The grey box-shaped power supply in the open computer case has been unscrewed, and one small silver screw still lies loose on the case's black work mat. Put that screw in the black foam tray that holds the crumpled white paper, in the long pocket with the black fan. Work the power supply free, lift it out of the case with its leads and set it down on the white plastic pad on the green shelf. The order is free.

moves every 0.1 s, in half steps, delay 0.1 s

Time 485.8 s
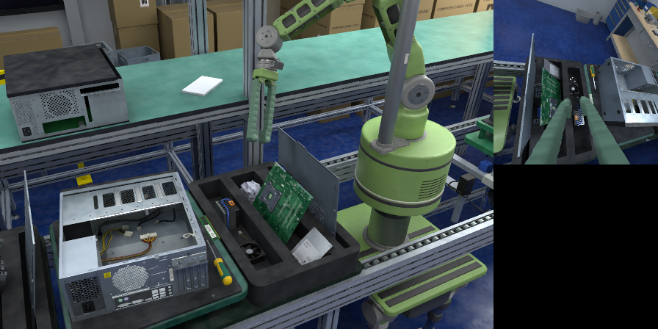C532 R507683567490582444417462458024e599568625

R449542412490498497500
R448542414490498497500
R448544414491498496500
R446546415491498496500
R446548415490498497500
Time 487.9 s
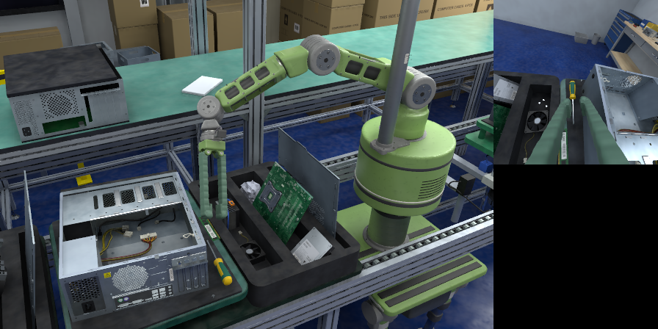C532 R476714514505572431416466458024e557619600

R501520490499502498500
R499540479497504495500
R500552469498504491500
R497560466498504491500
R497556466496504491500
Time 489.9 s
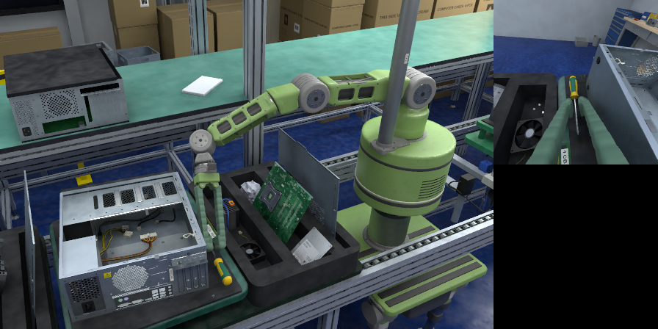C532 R476738503514568428410478462014e551652595

R498516499
R500512500
hold
hold
hold
hold
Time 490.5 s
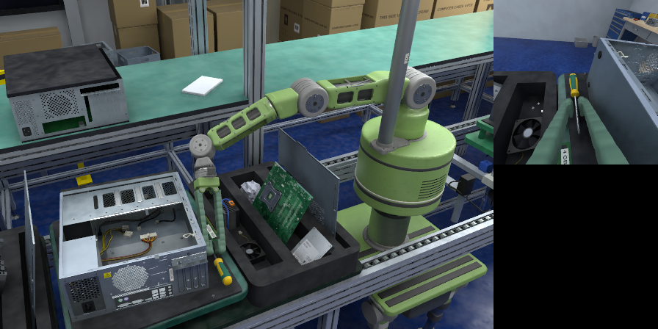C532 R476740503514567427410478462014e550654595

hold
R500504500500500500486
hold
hold
hold
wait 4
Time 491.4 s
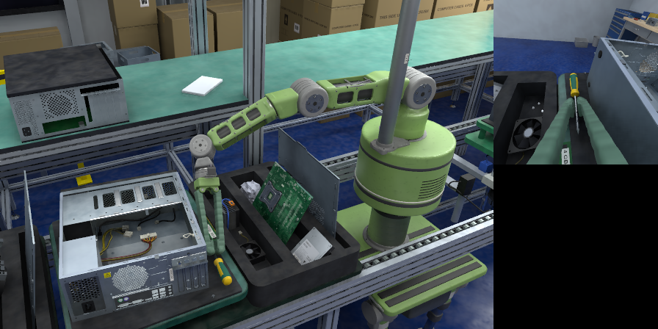C532 R476740503514568428410478462005e550654595

hold
hold
hold
hold
R499498498
R498492499
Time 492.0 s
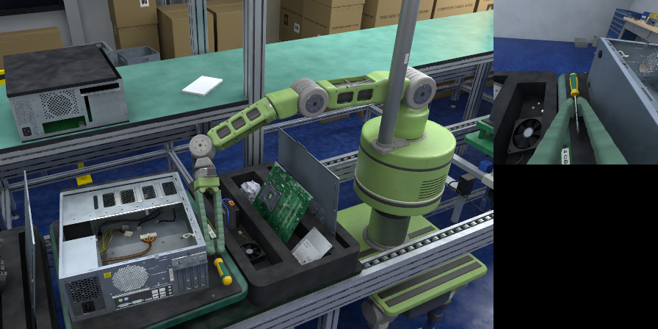C532 R476740503514568428410478462004e550654595

R501474502
R504456509
R506446516
R506446518
R505456514
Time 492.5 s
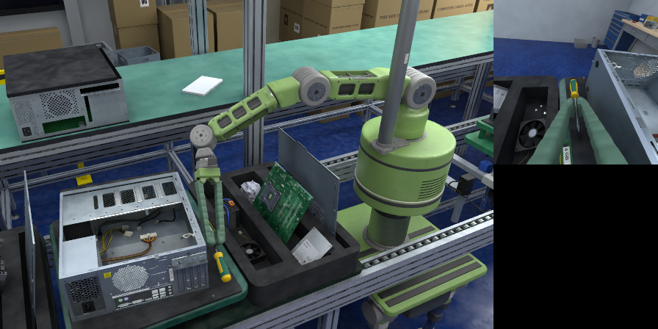C532 R477729506513568427410477463004e551641597

R504472509
R503488505
hold
R500498500
hold
hold
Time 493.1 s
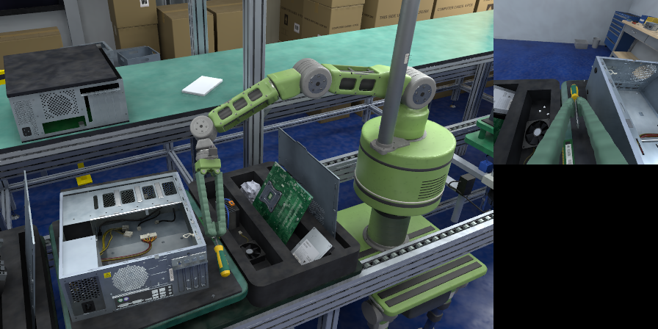C532 R478726507514568428410478462004e552638598

R503492505
R506480510
R513462520498498501500
R525450529495498503500
R539438539493496504500
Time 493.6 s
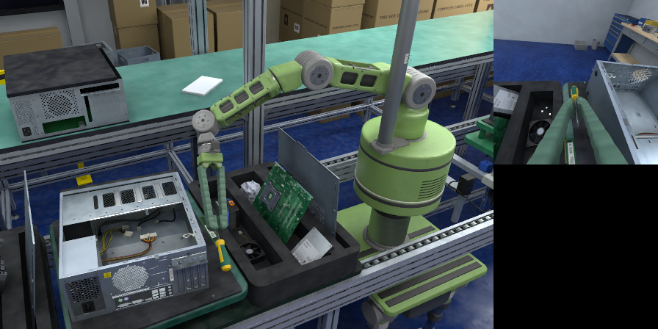C532 R480718511513566426411476463004e554626601

R550434544491494504500
R559432551488494505500
R565434552486494507500
R570434556488494507500
R572438556490494506500
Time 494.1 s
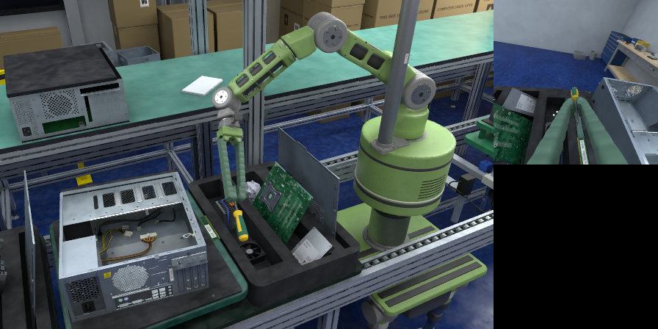C532 R496701525510558419414465464004e566599611

R571440558490494506500
R571442558490492508500
R573442559490492508500
R574444557492494508500
R576446557492494508500
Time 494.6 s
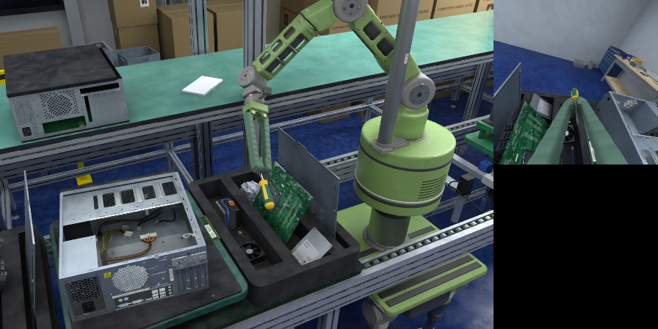C532 R516685541508551415418454465004e582580622

R575446559491492510500
R573448561491490510500
R575448561493488511500
R574450563493486511500
R573452567494486513500
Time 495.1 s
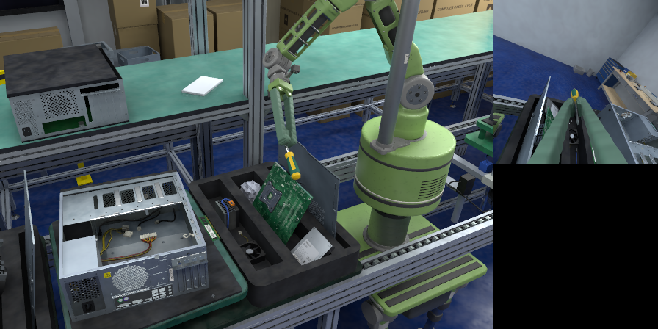C532 R536671558508546412427443464004e600567632

R570454570494484513500
R570456572497482512500
R564462579499478512500
R560466584501476513500
R557470590505476514500
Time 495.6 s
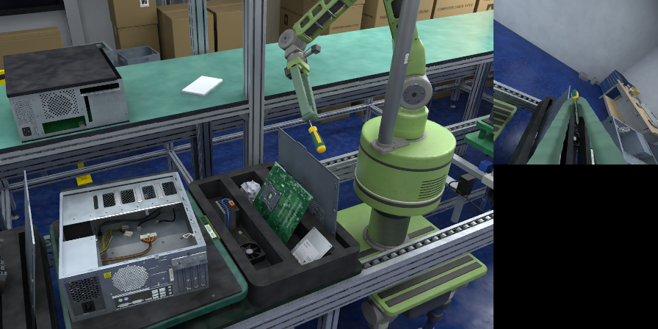C532 R554660579515545412441433455004e615561638

R554472593507474512500
R549476598510472511500
R541482602513474507500
R536486605514474508500
R536486607515474506500
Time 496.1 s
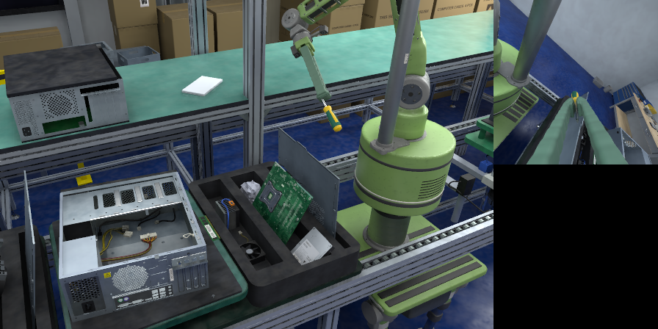C532 R567654605528556422460432438004e622559641

R531488608515474504500
R527488611517474505500
R525486610519476505500
R524486612520476503500
R522484611520476501500
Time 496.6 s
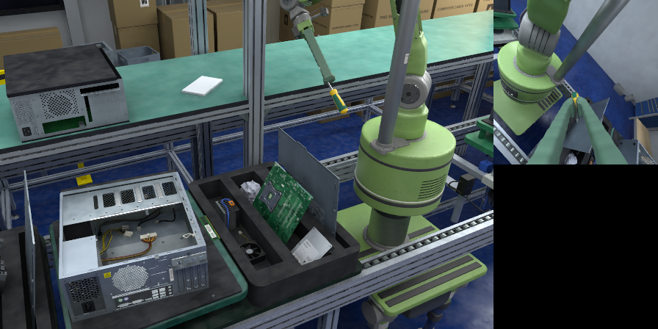C532 R574650634539568439479442422004e622560645

R518482612520476501500
R518480612520476501500
R518480612522476502500
R515480614522474502500
R516478612522474502500
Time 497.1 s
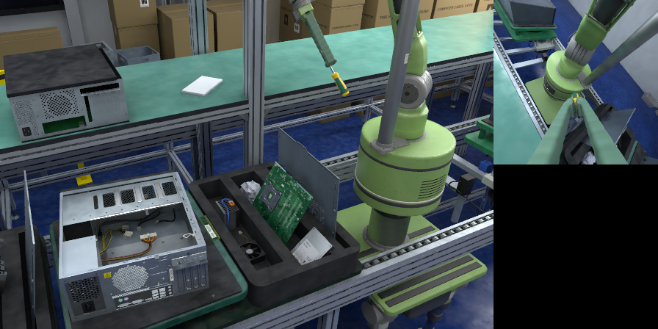C532 R579645663548579461499456410004e621560648

R513478613523472500500
R513478613523472500500
R511482613523470500500
R511484613524468502500
R511488613525468500500
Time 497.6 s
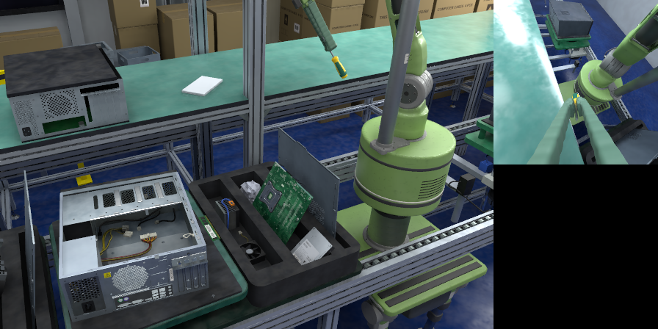C532 R583641693552585490524474406004e621561649

R512492611525468500500
R514502609523466500500
R515508605523468500500
R517516598525470500500
R518520590522472502500
